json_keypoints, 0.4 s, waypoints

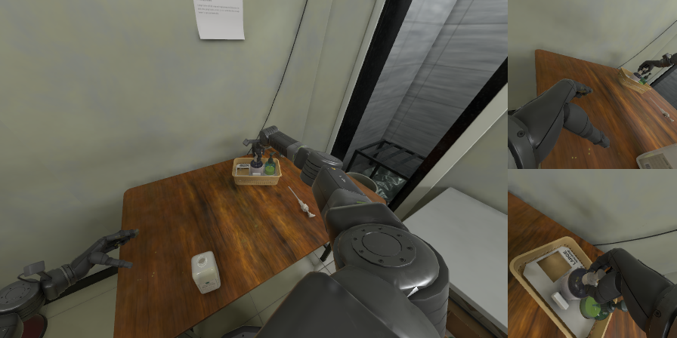R 613 -584 134, 1 -2 -100, 93 -37 2, 19, tips 14 30 124, 21 66 126, 4 62 125, -13 58 122, -28 60 109. L 533 54 115, -34 -84 -42, -93 37 0, 96, tips 15 12 123, 21 -103 125, 4 -106 126, -12 -107 122, -27 -103 103. Base. Head -42 38. Camera 68 -60 674, 57 -53 -63, -67 -74 1
{"right": {"points": [612.1, -580.9, 253.7, 595.0, -576.4, 133.4, 631.4, -591.0, 134.1], "thumb": [14.4, 29.8, 123.8], "index": [20.8, 65.9, 126.0], "middle": [3.8, 62.2, 125.0], "ring": [-12.6, 57.8, 121.7], "little": [-27.6, 60.0, 109.2]}, "left": {"points": [573.1, 154.6, 165.8, 479.0, 75.2, 114.9, 586.7, 32.2, 114.8], "thumb": [14.8, 12.3, 123.0], "index": [21.3, -103.2, 125.1], "middle": [3.8, -106.5, 125.5], "ring": [-12.3, -107.2, 121.6], "little": [-27.5, -103.0, 103.0]}, "base": [0.0, 0.0, 0.000], "head": [-0.732, 0.664]}

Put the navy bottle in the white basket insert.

{"right": {"points": [612.4, -581.0, 252.2, 592.8, -575.5, 131.9, 633.9, -592.0, 132.6], "thumb": [14.2, 27.9, 124.1], "index": [21.0, 68.9, 126.4], "middle": [3.6, 65.7, 125.2], "ring": [-12.6, 60.9, 121.7], "little": [-27.6, 63.1, 109.2]}, "left": {"points": [573.2, 154.6, 165.6, 479.0, 75.1, 114.8, 586.8, 32.1, 114.8], "thumb": [14.7, 12.3, 123.2], "index": [21.4, -106.0, 124.0], "ring": [-12.2, -106.4, 121.6], "little": [-27.7, -104.6, 102.2]}, "base": [-0.2, -0.1, 0.000]}
